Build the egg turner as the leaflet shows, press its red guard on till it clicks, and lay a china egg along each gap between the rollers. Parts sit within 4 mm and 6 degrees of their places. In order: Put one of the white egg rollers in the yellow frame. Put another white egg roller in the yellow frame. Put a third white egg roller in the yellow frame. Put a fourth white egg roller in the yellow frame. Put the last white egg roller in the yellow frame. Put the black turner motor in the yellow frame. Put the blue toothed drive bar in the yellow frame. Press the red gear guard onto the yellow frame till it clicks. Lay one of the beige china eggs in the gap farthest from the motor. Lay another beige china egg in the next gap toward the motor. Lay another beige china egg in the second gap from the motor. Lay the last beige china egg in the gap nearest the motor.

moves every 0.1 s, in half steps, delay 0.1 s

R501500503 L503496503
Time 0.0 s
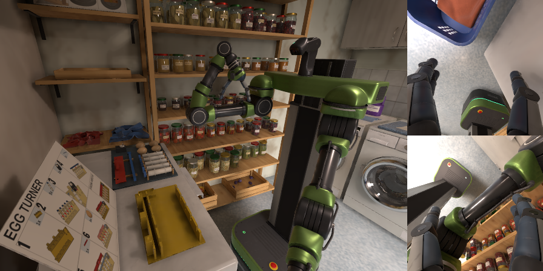C522 R543549504500600500406500533126t500425646i512574647m488574647e494571500 L527703313498600498426500567126t500575645i512426647m488426647e589616368

R501496503 L501494503
R501490503e501494498 L501488503e497484497
R501480503e501484498 L501476503e497474497
R503468503e501472498 L503464503e499462497
R503458503e501462498 L503454503e498454499
R503448503e501452498 L503444503e501456503
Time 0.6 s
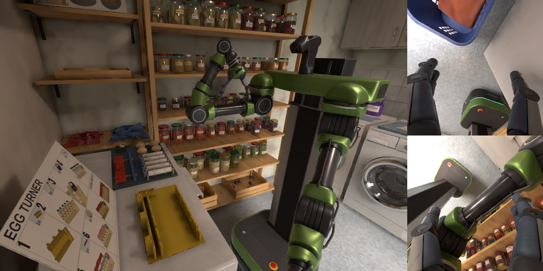C522 R543545504500600500406500533126t500425646i512574647m488574647e494568500 L526700313498600498426500567126t500575645i512426647m488426647e589613368

R501440503e501446498 L503438503e502460505
R501444503e501448498 L503442503e501456503
R501448503e501452498 L503446503e500452500
R501452503e501456498 L503448503e498448499
R501450503e501454498 L503448503e498446499
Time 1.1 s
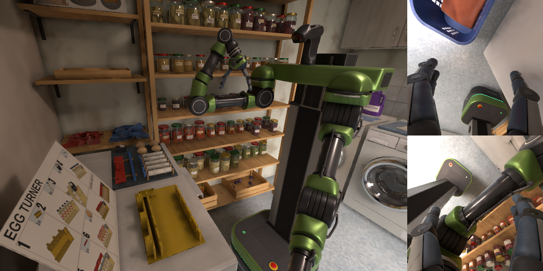C522 R543534504500600500406500533126t500425646i512574647m488574647e494556500 L527688313498600498426500567126t500575645i512426647m488426647e589605369

R501450503e501456498 L501450503e497442497
R503452503e501458498 L501450503e497444497
R501454503e501458498 L501450503e497446497
R501454503e501460498 L502450505e496448499
R501450503e501456498 L502448505e498446499
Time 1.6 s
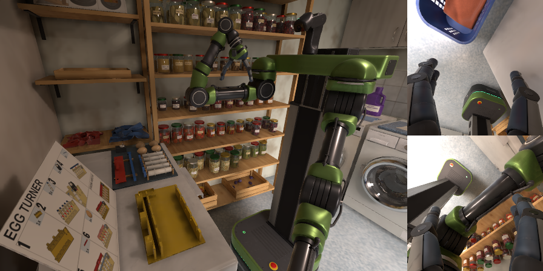C522 R543523504500600500406500533126t500425646i512574647m488574647e494545500 L527677313498600498426500567126t500575645i512426647m488426647e589594369

R503448503e501452498 L503444503e498446499
R503448503e501452498 L501446503e497444497
R503452503e501456498 L501448503e497444497
R501454503e501458498 L501450503e495444496
R501454503e501460498 L503452503e497444497
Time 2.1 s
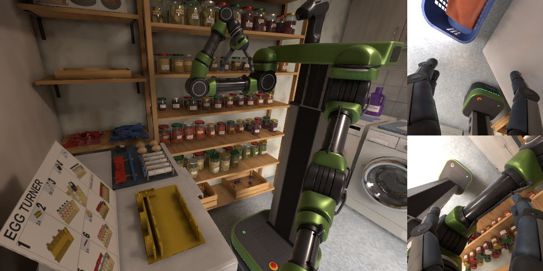C522 R543512504500600500406500533126t500425646i512574647m488574647e494534500 L527666313498600498426500567126t500575645i512426647m488426647e590584369

R501452503e501458498 L503450503e497444497
R501450503e501456498 L503448503e497444497
R501450503e501456498 L503448503e497444497
R501450503e501454498 L503448503e497444497
R503450503e501456498 L501448503e497444497
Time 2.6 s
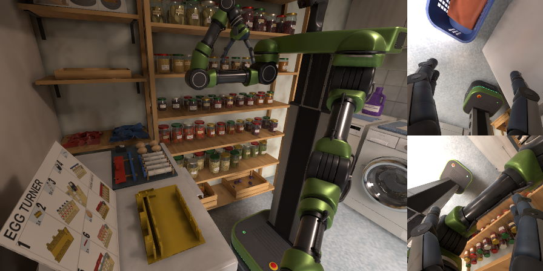C522 R543502504500600500406500533126t500425646i512574647m488574647e494524500 L527656313498600498426500567126t500575645i512426647m488426647e590573369

R503452503e501456498 L501448503e497446497
R503454503e501458498 L501450503e497446497
R501454503e501460498 L502450505e496448499
R501458503e501462498 L502454505e496440494
R501464503e503470499 L502462505e491430490
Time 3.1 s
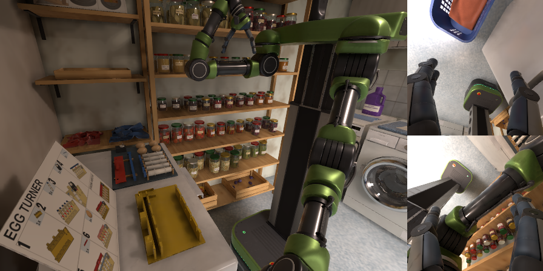C522 R543491504500600500406500533126t500425646i512574647m488574647e494513500 L526645313498600498426500567126t500575645i512426647m488426647e590562369

R503476503 L503474503e491444488
R501486503 L503484503e494468494
hold
hold
hold
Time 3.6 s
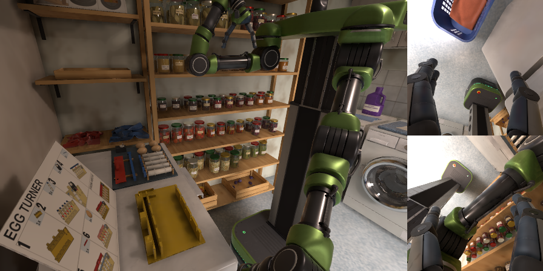C522 R543486504500600500406500533126t500425646i512574647m488574647e494509500 L527641313498600498426500567126t500575645i512426647m488426647e589554368

R503498503
hold
Rt500504500i500496500m500496500 Lt500496500i500504500m500504500
R499496502505496493500t500512500i500488500m500488500 L502488501501494503500t500488500i500512500m500512500
R496492501509494482500 L501478498505490504500t500488500i500512500m500512500
R488488498518488468500t500511499i500489499m500489499 L501464496509482505500t500489500i500511500m500511500
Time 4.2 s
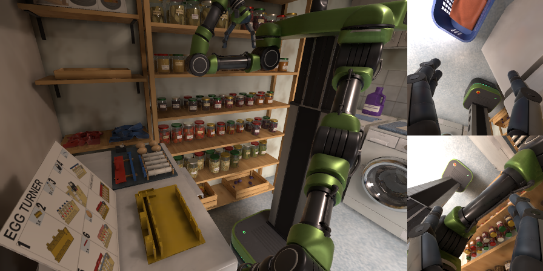C522 R542486504502600501405502532116t500433646i512566647m488566647e494509500 L526640313497600498425499566117t500568646i512434647m488434647e589554368

R482486496524484457500t500511499i500490499m500490499 L499452496513476507500t500489500i500511500m500511500
R477486494530478447500t500511500i500489500m500489500 L496436499516470510500t500489500i500511500m500511500
R475488493534472436500t500512500i500488500m500488500 L492424504518468515500t500489500i500511500m500511500
R471492492538470431500t500513500i500487500m500487500 L491416514520470516500t500489500i500511500m500511500
R470496494538468429500t500501500i500499500m500499500 L489414526521474518500t500489500i500511500m500511500
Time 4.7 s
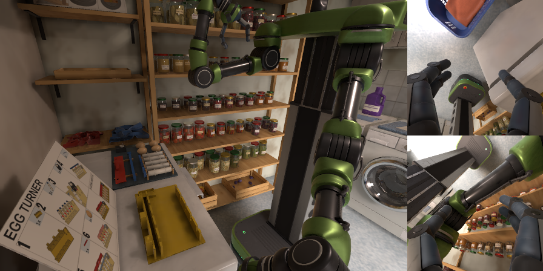C522 R539483503537590524408533521083t500449645i512549647m488549647e499522493 L525628312489599507414487549084t500551646i512450647m488450647e593560370

R470498496539470427500t500511500i500492500m500492500 L484414539519478517500t500489500i500511500m500511500
R469500497539470427500t500504500i500496500m500496500 L481420553519482519500t500489500i500512500m500512500
R467498499539472427500t500510500i500492500m500492500 L477424564515488518500t500489500i500512500m500512500
R466498501539472427500t500523495i500481497m500481497 L476432574513494517500t500488500i500512500m500512500
R461496503538474424500t500499500i500499500m500499500 L474438580511498517500t500488500i500512500m500512500
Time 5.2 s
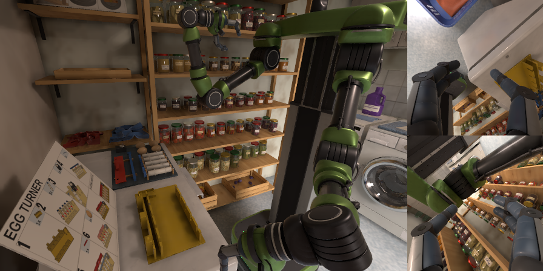C522 R532481502567546558434573519063t500460646i512540647m488540647e510545489 L521610322474595518411470534051t500535646i512467647m488467647e599569377

R456496505540474425500t500494500 L474446584509500516500t500490497i500507498m500507498
R449494507540474425500 L475450589507504515500t500497500i500503500m500503500
R442492507540474425500 L476456591505506515500t500491497i500507498m500507498
R433492508540474425500 L475462593501508515500t500482494i500514496m500514496
R425494507540474425500 L476466596501508515500t500497500i500503500m500503500
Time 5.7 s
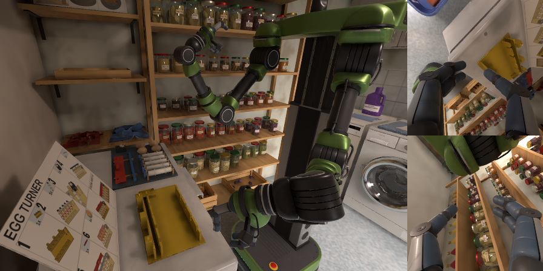C522 R521479503564486576477591535064t500459645i512540647m488540647e526567494 L515599340464590523416458533027t500522644i512477646m488477646e601577387

R417498506541472426500 L478470596500510513500t500506503i500496502m500496502
R409504504540472425500 L480474599498512512500t500511504
R402512501539470427500 L480478599496512511500
R398518500537468426500 L481480600495512513500
R393528496537466426500 L481482600495514513500
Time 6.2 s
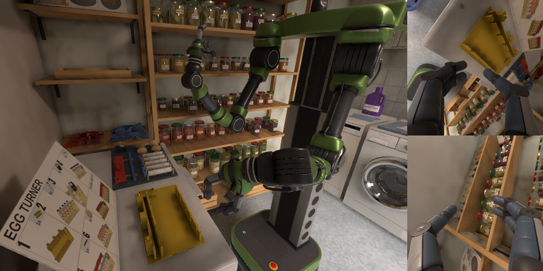C522 R500478503525437573516577561065t500458645i512540647m488540647e544582505 L509593361457587524423451540030t500524645i512477647m488477647e603583398

R392536493535464425500 L483484600493514513500
R393548491533462425500 L485484601493516513500
R396560488531462426500 L487488602492516512500
R402574484529460425500 L491490603492516512500
R409584480524460426500 L493490604489516513500
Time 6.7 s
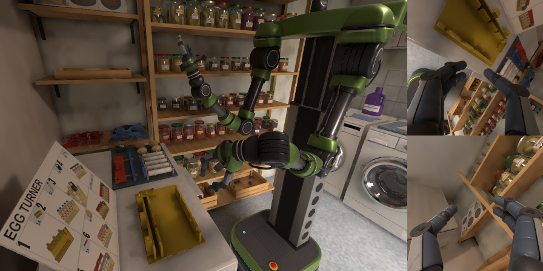C522 R475488501466423553531544584065t500458645i512540647m488540647e559590516 L505590383452584524433447552031t500524645i512476647m488476647e606587408

R421596478522458425500 L495492602489516513500
R432604476520458426500 L495494602487516512500
R445612476516458425500 L497496603487518512500
R457616476514460424500 L499498604485518514500
R473622475514460424500 L503498603483518513500
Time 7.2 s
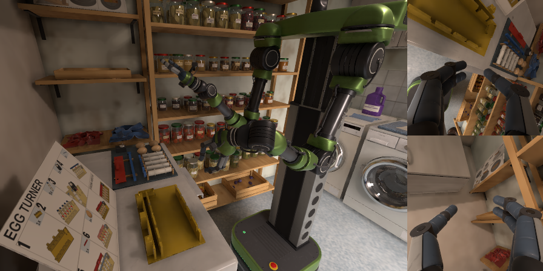C522 R457511494416451523518515597065t500458645i512540647m488540647e570593523 L504589406447582522445447564031t500524645i512476647m488476647e611591418

R487624476512462426500 L504500601482518515500
R503624480512462426500 L508500603480520514500
R517622483512464426500 L510502601479522516500
R533620491512468424500 L512504602478522515500
R544618497512470424500 L514506603475522517500
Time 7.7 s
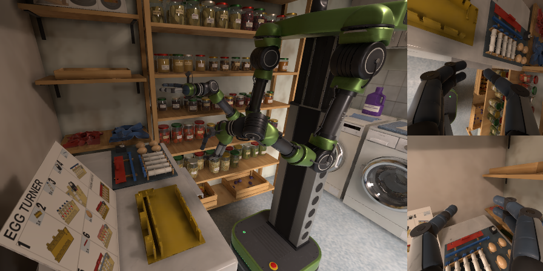C522 R455539489400503494494502600065t500458645i512540647m488540647e573594526 L504589428441579518461453579031t500524645i512476647m488476647e617593425

R555610507514472424500 L515506601472522518500
R562602516514474424500 L517508600471524517500
R564586523516478431500 L519506590473524516500
R558570527515484441500 L517506576476520515500
R548550526514488456500 L515504559481516512500
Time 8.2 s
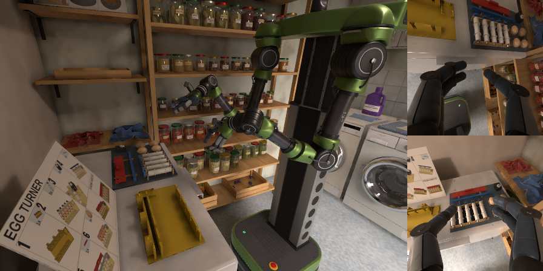C522 R468564491419555479475500597065t500458645i512540647m488540647e570594527 L507591450435575512481468593031t500524645i512476647m488476647e624594430

R537534522510492467500 L513504541484512509500
R525518513507494479500 L508502524
R513506507
hold
hold
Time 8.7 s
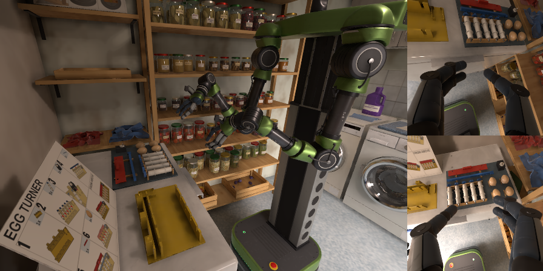C522 R474570495433571479470500595065t500458645i512540647m488540647e566593528 L509592457431572510488476596031t500524645i512476647m488476647e626594431

hold
hold
L504498499
R504498499
L504498499
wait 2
R503498499
B504495503
B510486508
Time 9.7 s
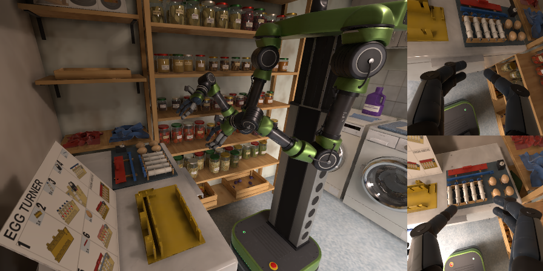C522 R474570494433571479470500595065t500458645i512540647m488540647e565593527 L509591457432572510488476596031t500524645i512476647m488476647e626594431

B518477514
B525468520
B531461524
B535455527
R499500502 B538452530
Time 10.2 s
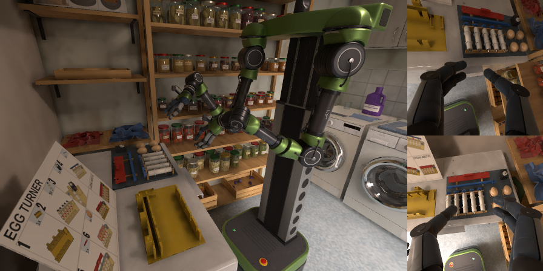C522 R455570492434571474463500593065t500458645i512540647m488540647e547593531 L493591457431572505482476595031t500524645i512476647m488476647e614594438

B539450531
B539451531
B538453530
B535456527
B530461524
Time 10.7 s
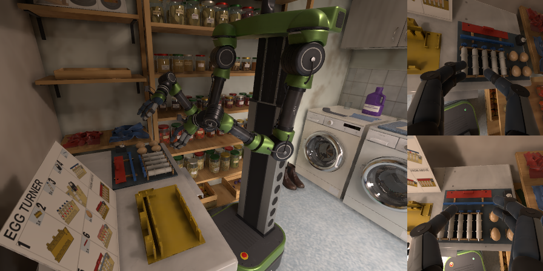C522 R424570485438571467453500588065t500458645i512540647m488540647e511593534 L465592455431572497471476592031t500524645i512476647m488476647e588594450

B524468520
B518477514
B510487508
L508496498 B503495503
hold
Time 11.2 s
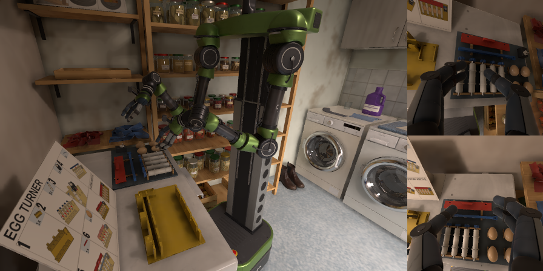C522 R409570481440571463448500585065t500458645i512540647m488540647e491593535 L452592453431572493466476591031t500524645i512476647m488476647e574594456

hold
hold
hold
hold
hold
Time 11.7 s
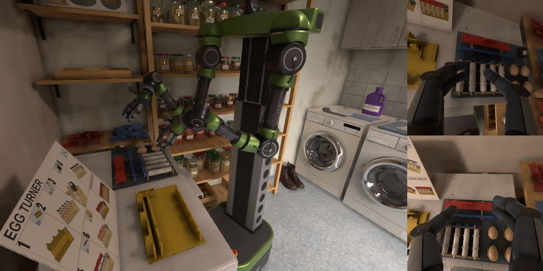C522 R410570481440571463448500585065t500458645i512540647m488540647e491593535 L453591453431572493466476591031t500524645i512476647m488476647e573594456

hold
hold
hold
hold
L508512496500498500500
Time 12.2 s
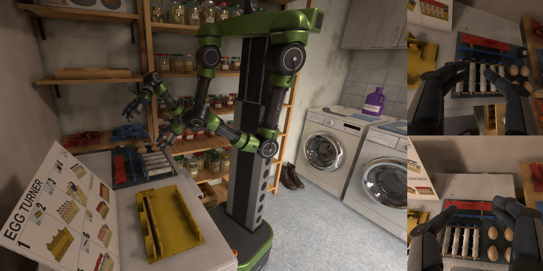C522 R410570481440571463448500585065t500458645i512540647m488540647e491593535 L453591453431572493466476591031t500524645i512476647m488476647e573594456

L517526489
L528544483500496500500
L533556479500494500500
L532564478499494502500
L525566481499494502500
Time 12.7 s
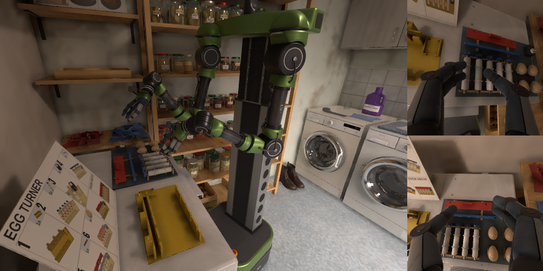C522 R410570481440571463448500585065t500458645i512540647m488540647e491593535 L457599449431572492463476590031t500524645i512476647m488476647e579594457

L513558487
L503546495
L498528499
hold
hold
